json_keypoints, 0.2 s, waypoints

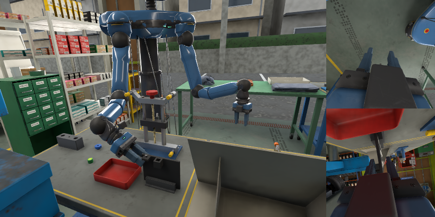R 679 -237 838, 55 65 -53, -76 65 0, 31. L 471 397 801, 3 2 -100, -89 -46 -3, 44. Base. Camera 1258 -326 1231, -91 28 -31, 31 95 -4
{"right": {"points": [613.0, -315.0, 901.9, 698.6, -254.0, 838.5, 659.3, -220.8, 838.4]}, "left": {"points": [467.5, 395.4, 921.1, 442.7, 382.6, 800.1, 499.3, 411.9, 802.2]}, "base": [0.0, 0.0, 0.000]}

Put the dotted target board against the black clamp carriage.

{"right": {"points": [624.3, -301.3, 891.3, 710.0, -240.5, 827.9, 670.7, -207.2, 827.7]}, "base": [0.1, 0.0, 0.000]}
